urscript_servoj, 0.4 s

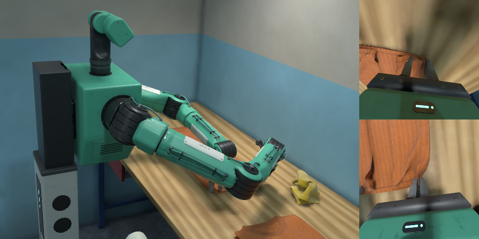R joints 63 37 -72 77 89 -71 -57, 675 -181 818, 0 41 -91, 100 1 0, 6. L joints 72 -14 -97 73 69 -98 -2, 482 -177 816, 8 26 -96, -100 3 -7, 34. Torso joints 630. Base. Camera -370 -1374 1696, 45 81 -37, 89 -46 6
servoj([1.0998, 0.6418, -1.2654, 1.3373, 1.5605, -1.2479, -0.9999]) # right
rq_move(241) # right
servoj([1.2597, -0.2364, -1.6863, 1.2757, 1.2068, -1.7032, -0.0427]) # left
rq_move(176) # left
set_torso([0.630])
set_base([0.000, 0.000, 0.0000])

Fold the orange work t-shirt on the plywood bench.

servoj([1.0965, 0.6390, -1.2691, 1.3304, 1.5598, -1.2494, -1.0032]) # right
rq_move(238) # right
servoj([1.2551, -0.2385, -1.6820, 1.2465, 1.2151, -1.6988, -0.0628]) # left
rq_move(202) # left
set_base([0.000, 0.000, -0.0006])
